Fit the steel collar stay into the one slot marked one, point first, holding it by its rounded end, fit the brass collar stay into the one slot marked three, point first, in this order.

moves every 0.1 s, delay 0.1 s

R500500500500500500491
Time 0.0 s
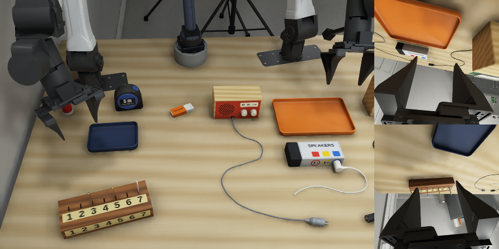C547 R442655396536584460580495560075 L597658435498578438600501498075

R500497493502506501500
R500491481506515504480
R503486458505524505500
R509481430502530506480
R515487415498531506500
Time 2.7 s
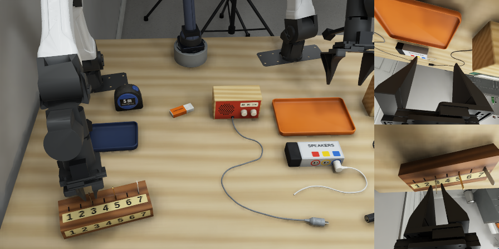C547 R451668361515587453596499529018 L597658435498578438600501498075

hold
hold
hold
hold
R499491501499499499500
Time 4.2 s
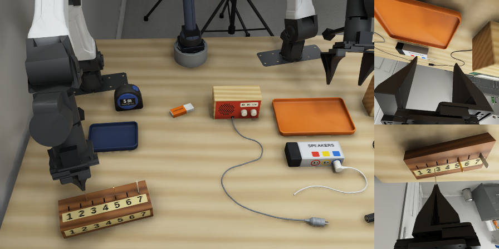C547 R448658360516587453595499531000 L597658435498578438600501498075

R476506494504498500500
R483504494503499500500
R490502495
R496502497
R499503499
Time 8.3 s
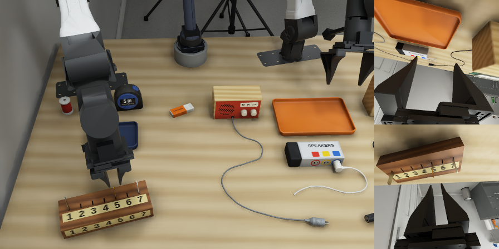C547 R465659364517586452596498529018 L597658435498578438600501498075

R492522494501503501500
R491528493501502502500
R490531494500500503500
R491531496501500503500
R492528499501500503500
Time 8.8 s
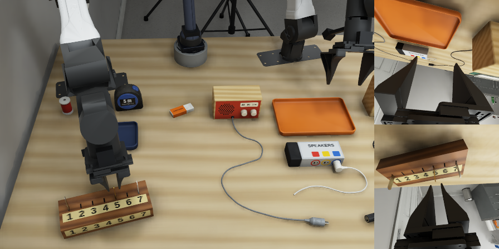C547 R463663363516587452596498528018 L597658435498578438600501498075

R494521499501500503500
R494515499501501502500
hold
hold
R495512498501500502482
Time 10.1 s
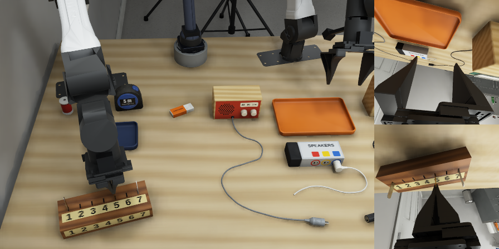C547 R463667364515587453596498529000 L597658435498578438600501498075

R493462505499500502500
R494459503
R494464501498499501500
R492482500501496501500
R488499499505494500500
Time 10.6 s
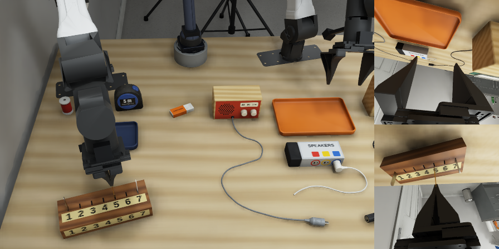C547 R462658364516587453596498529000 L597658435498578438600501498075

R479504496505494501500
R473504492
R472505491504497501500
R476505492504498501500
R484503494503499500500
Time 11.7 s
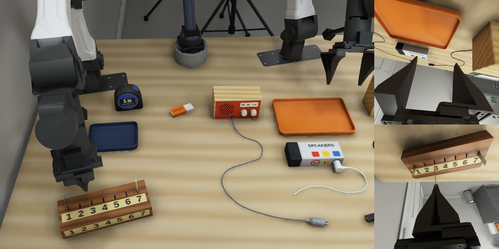C547 R451658360514588455595500530000 L597658435498578438600501498075

hold
R502510501504499498500
R504515502
R502514501504499499500
R500511501503500500500
R499509501
hold
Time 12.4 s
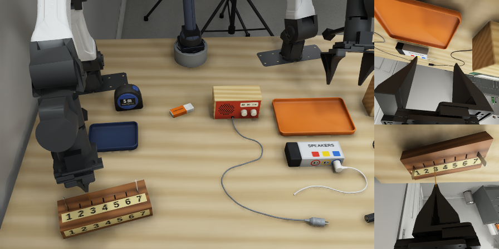C547 R451659360515588456595499530000 L597658435498578438600501498075

hold
R499515501504500501500
R500520501505500501500
R500521501506500501500
R500518500504500500500
R500506495497500499500
R500497490490500498500
R499500490488500498500
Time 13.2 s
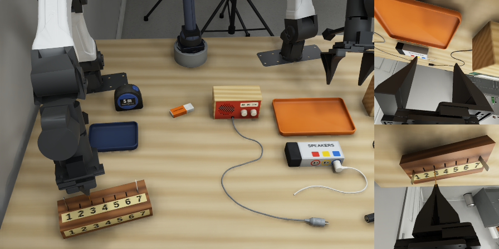C547 R451662360514590458595499530000 L597658435498578438600501498075

R498502491486501498500
R499499493487500497500
R501497495489500496500
R501496496
hold
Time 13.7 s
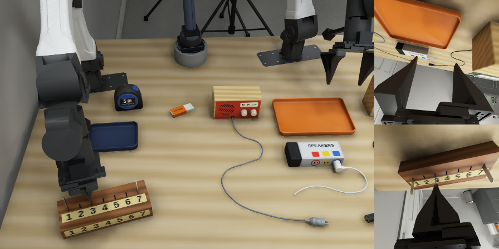C547 R451666361515587453595499530000 L597658435498578438600501498075

hold
hold
R501497497497500498518
R501499498499500499500
R500499500500500500500
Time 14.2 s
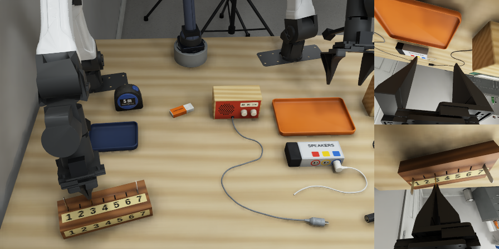C547 R451666361516586451595499530011 L597658435498578438600501498075

R499498502501500500500
R498484507
R497469513
R494456522503500500500
R492444527502500500516
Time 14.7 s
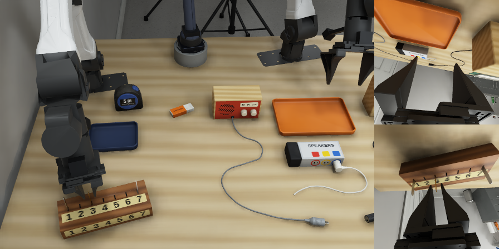C547 R450666362515587454595499530018 L597658435498578438600501498075

R491436533499498499500
R491438539498497498531
R491448538498497498500
R493460532498497499500
R495474522
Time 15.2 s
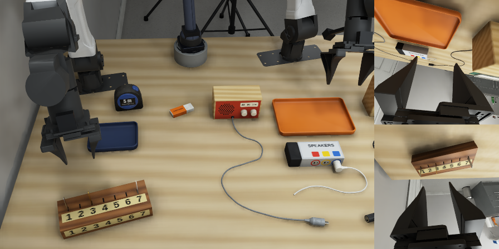C547 R448647371516585451595500530049 L597658435498578438600501498075

R497484514500498500500
hold
R499491506
hold
hold
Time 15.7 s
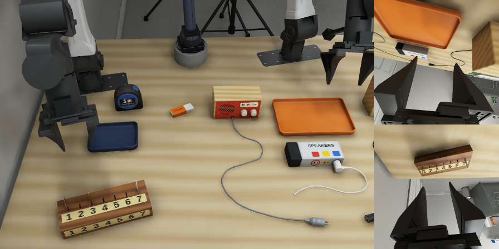C547 R447644375516586451595500531049 L597658435498578438600501498075

hold
hold
hold
hold
hold
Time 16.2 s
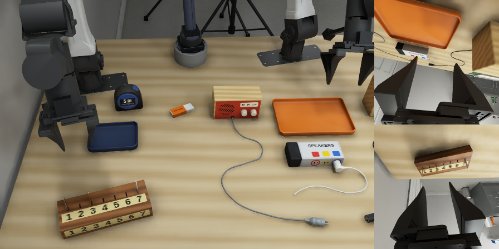C547 R447644375516586452595500531049 L597658435498578438600501498075

hold
hold
hold
hold
hold
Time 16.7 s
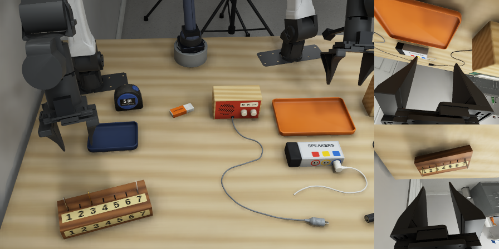C547 R447644375516586452595500531049 L597658435498578438600501498075

done
